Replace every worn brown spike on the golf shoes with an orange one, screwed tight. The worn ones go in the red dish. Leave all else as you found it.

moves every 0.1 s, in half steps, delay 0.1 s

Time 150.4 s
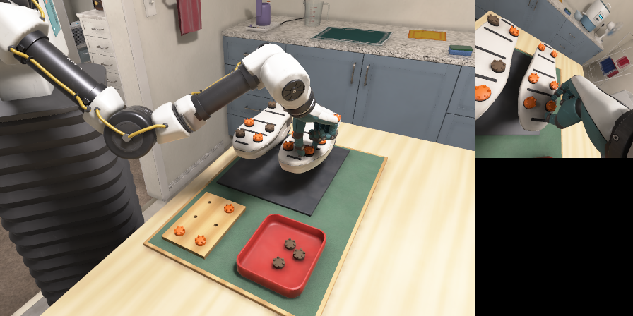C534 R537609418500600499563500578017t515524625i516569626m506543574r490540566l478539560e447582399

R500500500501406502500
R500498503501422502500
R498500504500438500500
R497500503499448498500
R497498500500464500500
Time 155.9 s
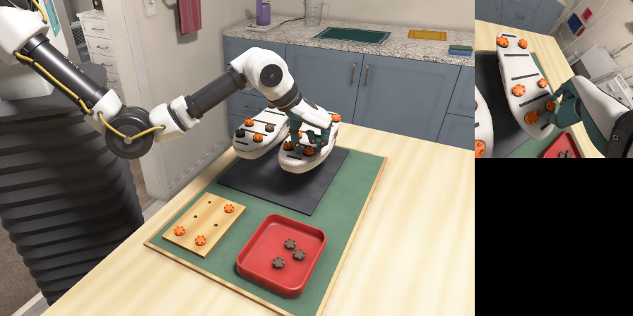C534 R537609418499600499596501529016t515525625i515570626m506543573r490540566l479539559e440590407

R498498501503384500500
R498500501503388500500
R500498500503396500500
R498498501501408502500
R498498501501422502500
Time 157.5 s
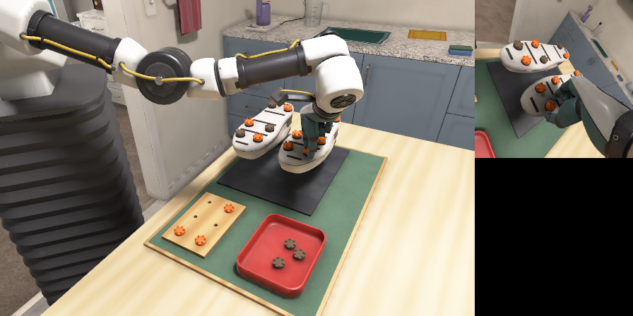C534 R537609418500600500496500600011t515529625i515565626m506544574r490540566l479539559e464559407

R497500503500504500500t500501499i500497499
R498500501500522500500t501509497i502489497m500500499r500500499l500500499
R498502501500540500500t501517494i503482494m500500497r500500497l500500498
R496500501500552500500t502523493i504478492l501500497
R496500501500568500500m500500497r500500497
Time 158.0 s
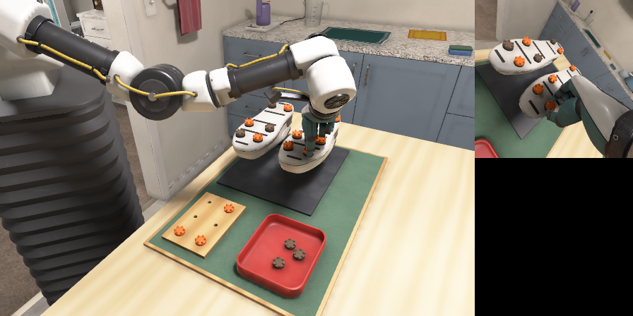C534 R537609418500600500519500598008t514530624i516563626m507544572r490540563l479539558e458569403

R498500501500586500500m500500497r500500497l501501497
R497500503500600500500t504521493m500500497
R497500503500608500500t505521493m500500497r500500497l500500498
R497500503502612499500m500500497r500501497l500500498
R497500503500616500500
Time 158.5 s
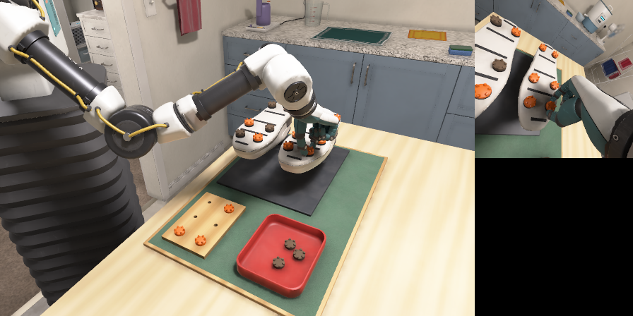C534 R537609418499600500587500550008t513531624i517563626m507544567r490540559l479539554e442587402

R497500503500616500500m500500497r500501498l500501498
R498500504498618501500
R498500504498618501500
R498500504498618501500t506521493m500501498r500501499l500501499
R500500503497618500500
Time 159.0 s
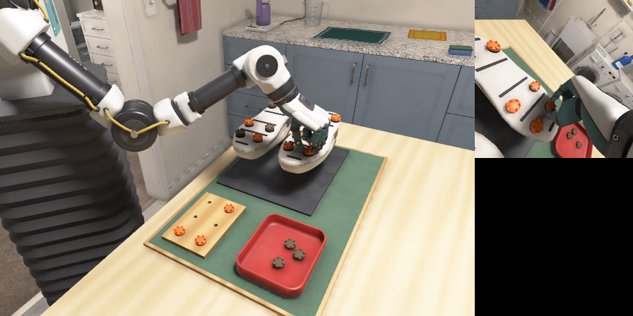C534 R537609418500600502588501453008t514531624i517563626m507544564r490541557l478541552e441590423

R498500504497620503500
R498500504498612501500r499501499l500501499
R500500503498596501500
R498500501498582501500
R497500503498570501500t510521493
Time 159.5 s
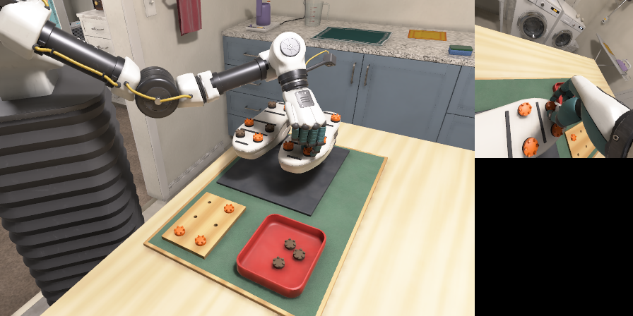C534 R537609418501600500518500402008t511531624i518563626m507545563r490543556l478542551e453574434

R497500503498560501500
R497500503501554502500
R496498501501542502500t515521493
hold
R493500501500508500500t517522492
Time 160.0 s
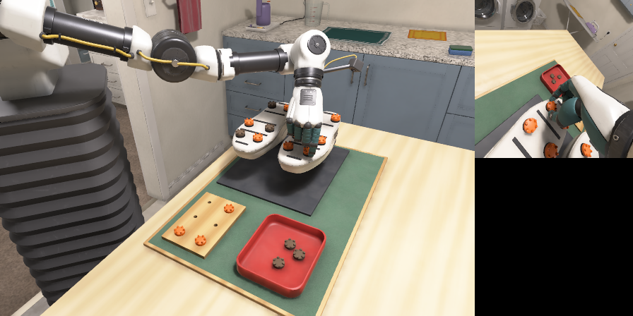C534 R538609418500600500479500402007t510531624i519562626m507545563r489543556l478542551e462557437

R491500502
hold
hold
R496500501500500500500
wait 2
R496500501
Rt513520493
Rt506509498i499491497
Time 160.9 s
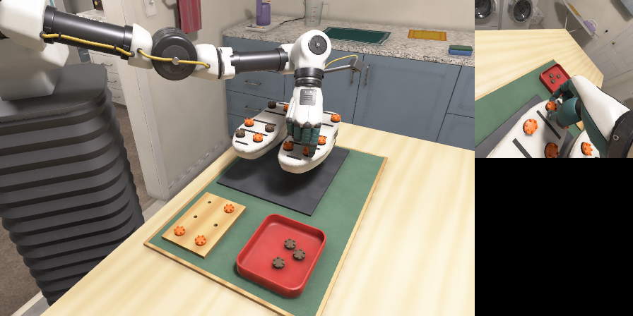C534 R538609418501600500479500402008t511531624i519562626m507545563r489543556l478542551e462557437

R494500502t500499500i500501500
R493500504501502502500t500498500i500503500
R493500504t501496500i501505500
R496496501t501494500i499506500m500499504r500498502l500499501
R498492501t503495500i498505499m500498507r500498506l501498505
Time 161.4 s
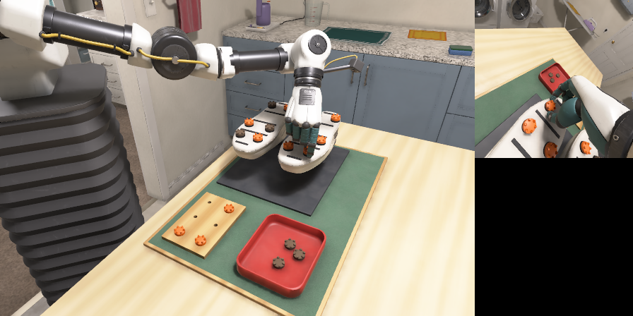C534 R537609418500600500478500402015t511526624i519567626m507545563r490542556l478542551e462557437

R498482501i497503499m500499508r500500505l501498504
R498472501i498501500m500500506r500500503l501498504
R498462501t501500500i498500500m500500505r500500502l501499504
R497458500r500500502
R498462501r500500503
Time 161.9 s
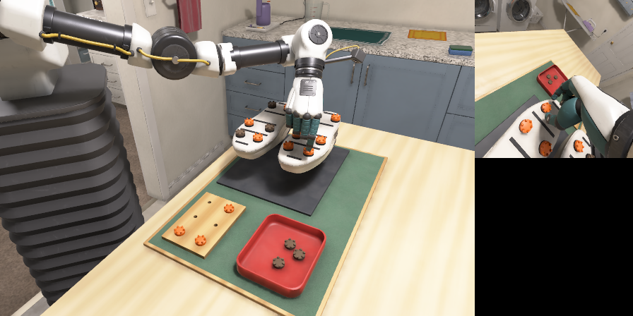C534 R537601418500600500478500402018t514523624i515570625m507543573r490541563l479539558e462557437

R496474501l500500502
R497484503r500500502
hold
Rr500499501
hold
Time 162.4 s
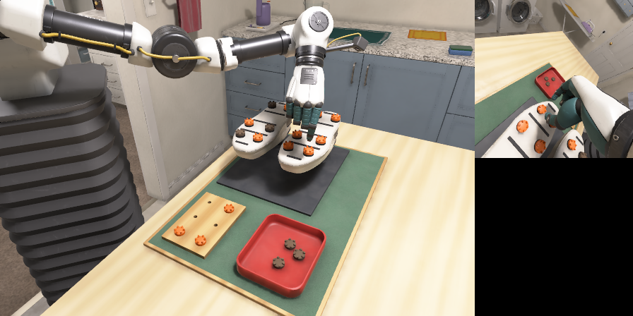C534 R537598418500600500478500402018t514523624i515570625m507543574r490540566l478539560e463556437

hold
B499501502
B492507511
B482516526
Rt501500500 B472523539
B467528547
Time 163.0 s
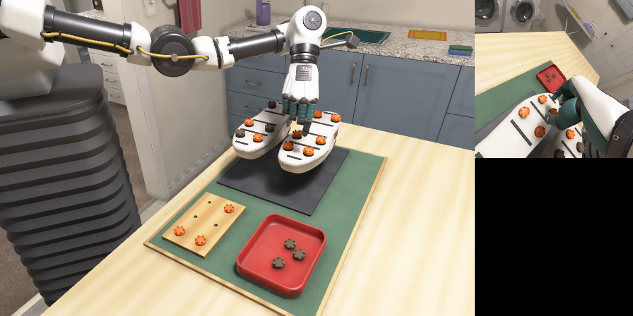C534 R532598432500600501485501401018t514523624i515570625m507543574r490540566l478539560e456557446

B467528546
B473523538
B483514524
hold
hold
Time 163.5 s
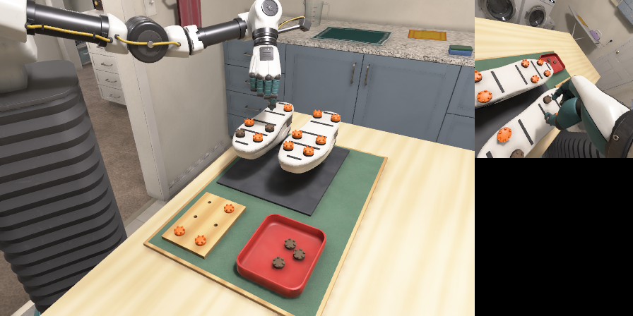C534 R518597457500600500496500400018t515523624i515570625m507543574r490540566l478539560e443556462

hold
hold
hold
R494498502
hold
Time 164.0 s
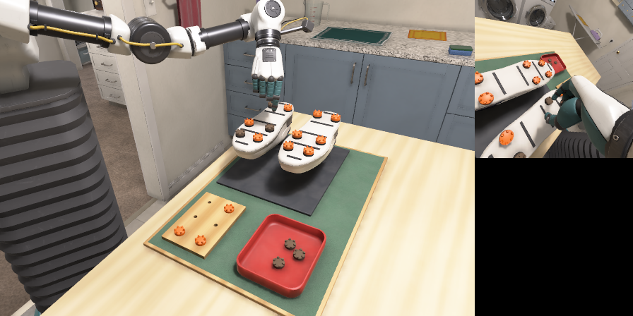C534 R520597456500600500496500400018t515523624i515570625m507543574r490540566l478539560e443556461

hold
hold
hold
R498500507
R498502515499498498500
R498502525499490498500
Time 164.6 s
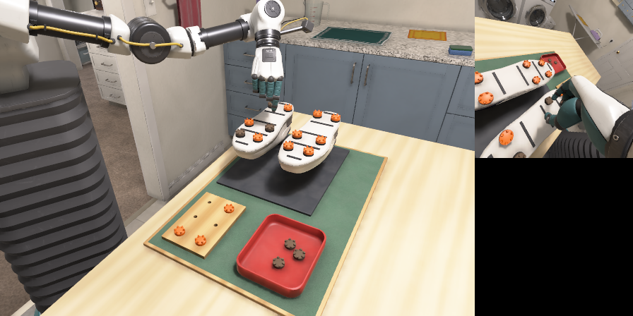C534 R520598457500600500496500400018t515523624i515570625m507543574r490540566l478539560e443556462

R499504535500480500500
R500504548500472500500
R500504558500466500500
R500506567500464500500
R501506568500464500500
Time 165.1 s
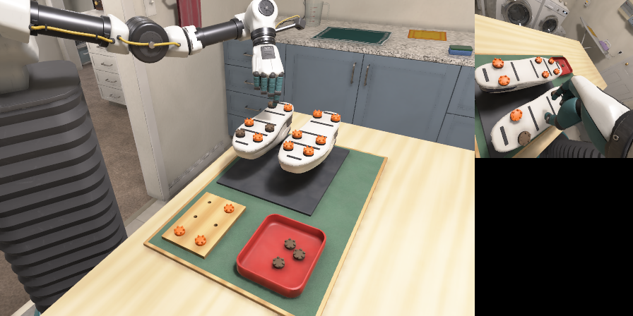C534 R520599467500600500517500401018t515523624i515570625m507543574r490540566l478539560e440557467

R501508565500464500500
R503508558502464499500
R501512541502468499500
R498514528500474497500
R498512513499484498500
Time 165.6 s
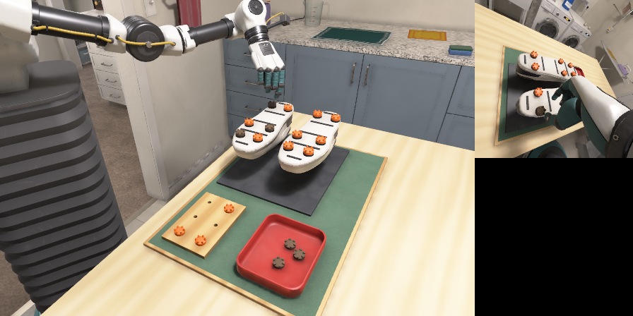C534 R521601481500600500546500411018t515523624i515570625m507543574r490540566l478539560e436560472

R497512505500494500500
R498506501
hold
hold
hold
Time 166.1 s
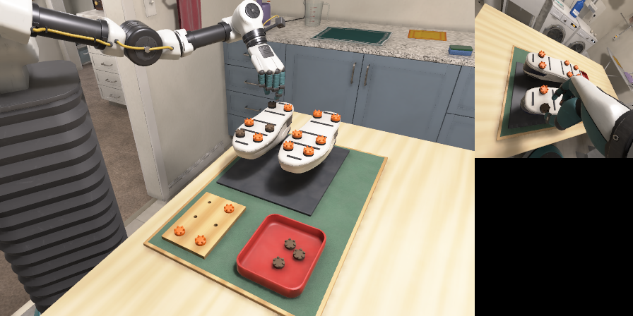C534 R521603482500600500550500413018t515523624i515570625m507543574r490540566l478539560e435561472

hold
R497508500
R497516500
R497528500
R498532501
R497528503
R498516501
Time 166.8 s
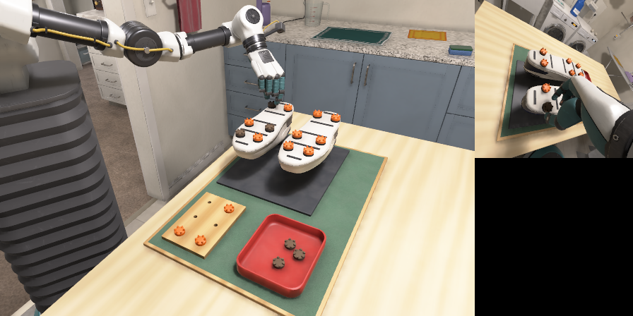C534 R521608482500600500550500413018t515523624i515570625m507543574r490540566l478539560e435561472

hold
hold
hold
Rt500504500i500496500
hold
Rt500504500i500496500
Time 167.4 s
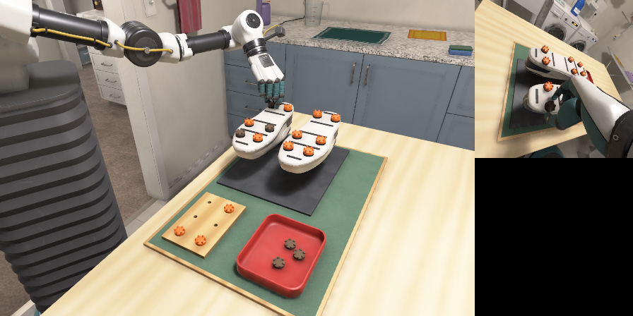C534 R521609482500600500550500413016t515525624i515569625m507543574r490540566l478539560e435561472

Rt500503500i500496500
Rt500503500i500496500
Rt500503500i500496500
Rt500503499i500496499
Rt501511497i502488496m500501498r500500498l500501498
Rt502519494i504481493m500500497r500500497l501500497
Rt502521493i504479492m500500497l501501497
R497500503500492500500t502522493m500500497r500500497l501501497
R497500503500476500500t502521493m500500497r500500497
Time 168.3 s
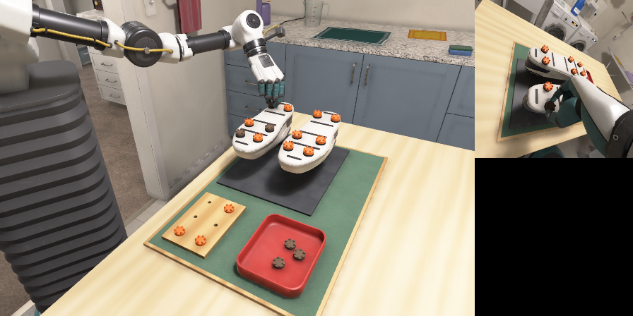C534 R521609482500600500550500413008t515530624i517563625m507543571r490540563l479540557e435562471

R497500500500458500500m500500497l500500498
R497500500500448500500m500500497r500501497l500500498
R498500501499444498500
R500500503500444497500t498520493m500500497r500501497l500501498
R500500503502442499500
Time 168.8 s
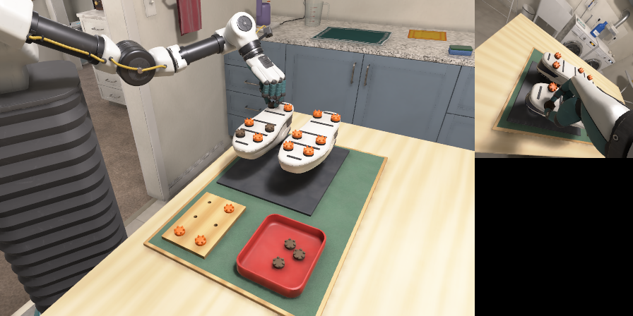C534 R521609482500600500579500439007t520531624i516563625m507544567r490541559l479540554e427576467

R500500503500442500500t495519493i503479492m500500497r500501498l500501498
R500500503500454500500
R498500504500474500500
Rm500501499r500501499
hold
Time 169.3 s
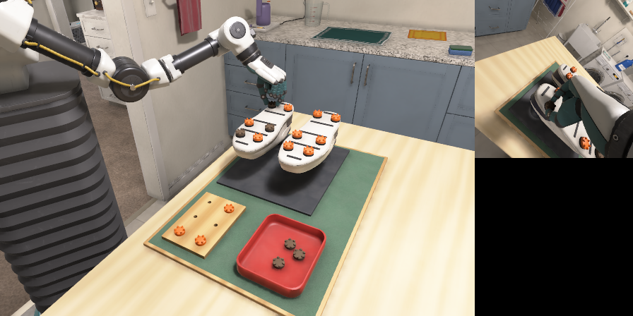C534 R521609482500600500596500471008t516531624i515563625m507544563r490542557l478541551e425581463

R497500500
R497500500500496500500t501519494i504480493
R497500500500474500500t500517495i503482494
R497500503500446500500t500515496i503483495
R497500503500422500500t500514496i502484495
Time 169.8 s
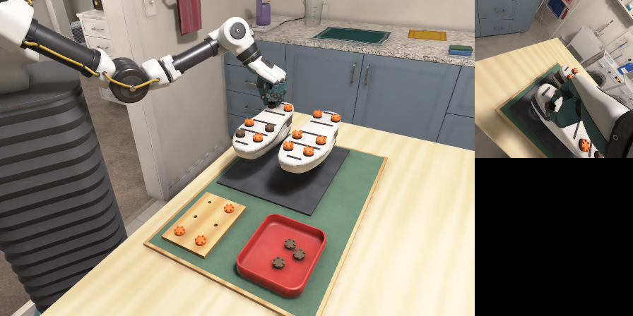C534 R521609482500600500598500482009t515530624i516564625m507544563r490542556l478541551e424583461

R497500500500408500500i502485495
R497500500502404499500t500513496
R497500500502402499500i502486495
R497500500500402500500t500512496
R498500501500400500500
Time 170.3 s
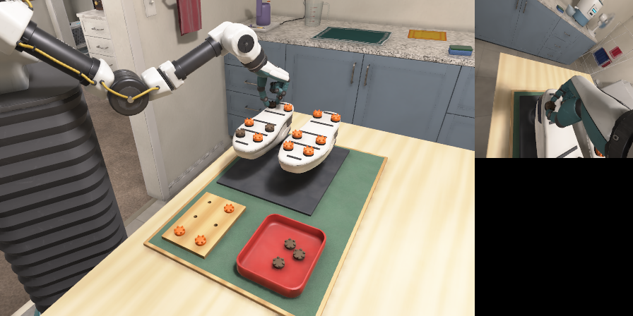C534 R521609482500600500582500557009t515530624i515564625m507544563r490542556l478541551e430583448

R498500501501402502500
R497500500501404502500i502487496
R497500500500418500500
R497500500500430500500
R496500501500452500500
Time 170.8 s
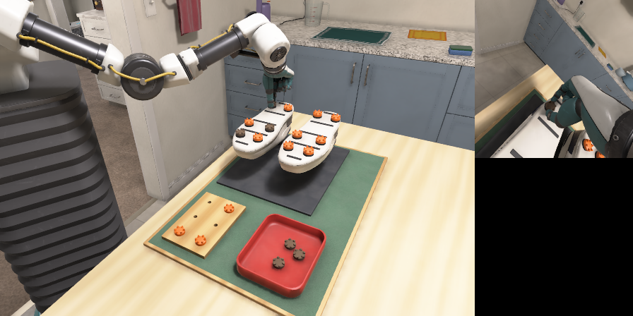C534 R522609483500600500517500599009t515530624i515564625m507544563r490542556l478541551e444566445

hold
hold
R497500500500500500500
hold
hold
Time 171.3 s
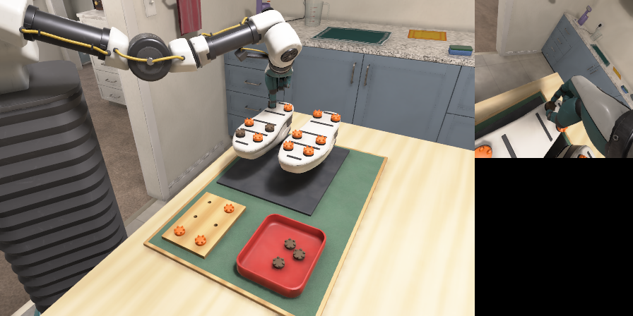C534 R521609483500600500502500600009t514530624i515564625m507544563r490542556l478541551e447561446

Rt501509498i501491498
R498500501500504500500t500502499i500497499
R498500501500526500500t500499500i500501500
R497500503500548500500t500497500i500502500
R496502501499570498500i500502500
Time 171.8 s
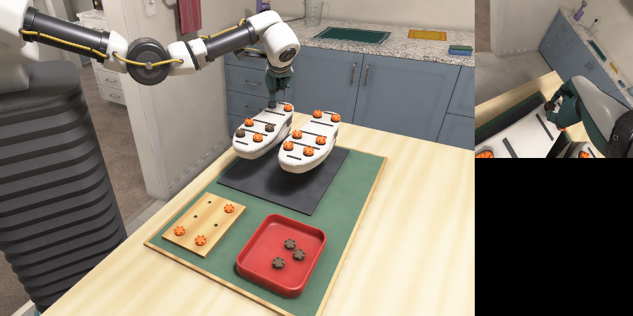C534 R522609483500600500518500598012t514528624i515566625m507544563r490542556l478541551e443568444

R496500501500588500500t500499500
R497502503500604500500
R498500501500614500500t500499500m500499502r500499502l500500501
R497500503500616500500m500499503
R497500503499616498500i500501500m500499506r500500503
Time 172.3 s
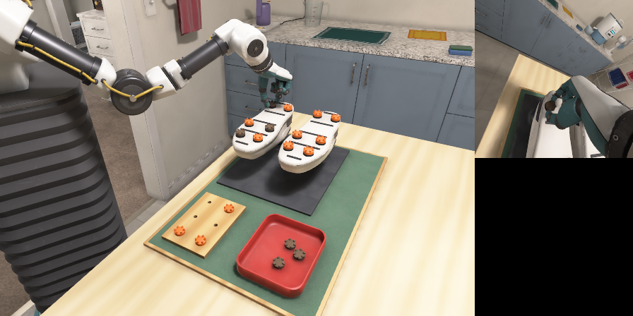C534 R521609482499600501587500549014t514526624i515567625m507544564r490542557l478541552e428585450

R497502503499616498500t500499500m500500506r500499503l501497503
R500502503497614500500
R500500503498612501500i500501500m499500504r500500502l500499503
R500500503498612501500t501499501r500500502l500500502
R497502503497606500500
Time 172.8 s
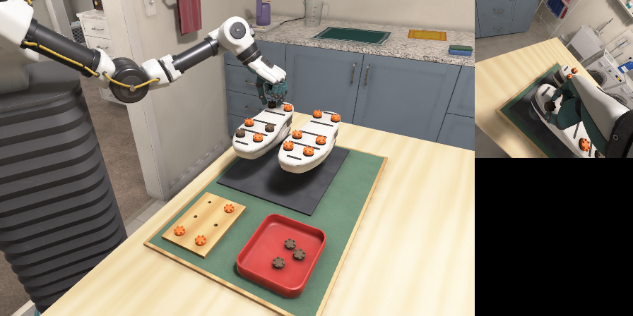C534 R521609482500600501589501454015t514525624i515569625m506543572r490541561l478539556e426579465

R498500501497590500500m500500502r500500502l501500502
R498500501500574500500r500500502
R497498500500554500500m500501502
Rr500500502l500500502
Rr500500502
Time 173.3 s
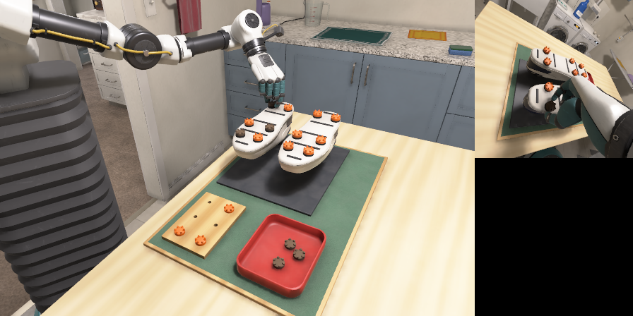C534 R521609483500600500550500413017t515525625i515569625m506543574r490541564l479539558e435561472

R497502500500500500500l500500502
Rr500499501
hold
Rt500506500i500496500
hold
Rt500506500
Rt500500499i500496500
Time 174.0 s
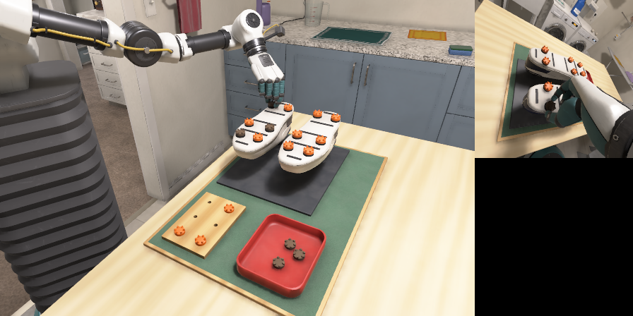C534 R521609483500600500550500413011t515529625i515566625m506544574r490540566l479539560e435561472

Ri500496500
R498502501500498500500t500504499i500498500
R498502501500494500500t501511498i501494498m500500498r500500499l500500499
R498500501500474500500t501516496i501489496m500500497r500500497l501500497
R497500500500452500500t502516496i502487496m500500497
R497500500500430500500m500500497r500500497
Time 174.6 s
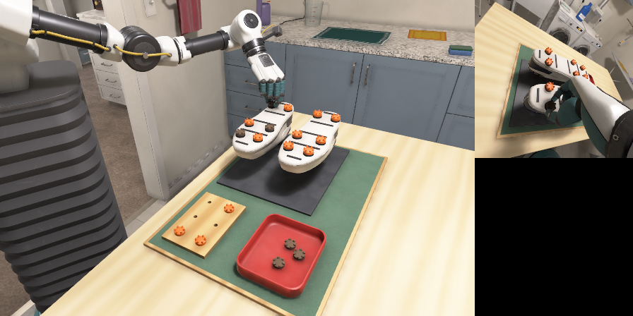C534 R521609483500600500564500423008t515531624i515565625m506544572r490540563l479539557e432568470

R497500500500412500500t501514496m500500497r500500497l501500497
R500500500500398500500m500500497
R500500500502392499500m500500497r500500497
R500500500500388497500m500500497r500500497l500500498
R498500501500388497500
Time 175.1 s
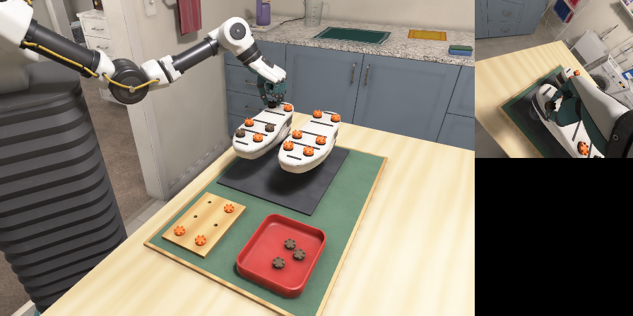C534 R521609483500600500600500497008t516531624i515564625m506544567r491540559l480539554e424584459

R498500501500384500500m500500497r499501498l500501498
R498500501500384500500
R498500501500382500500
R498500501501382502500m500501498r500501499l500501499
R500500503501388502500
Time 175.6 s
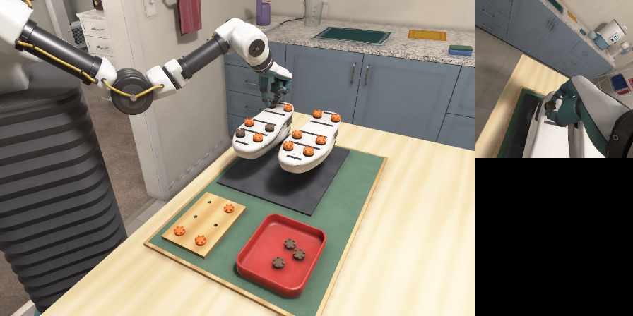C534 R521609482500600499556501583008t516531624i515564625m506544564r490541557l479540552e435579445

R498500501501408502500
R497500503501428502500t500514496r500501499l500501499
R497500503501448502500
R497500503501472502500
Rr499502499
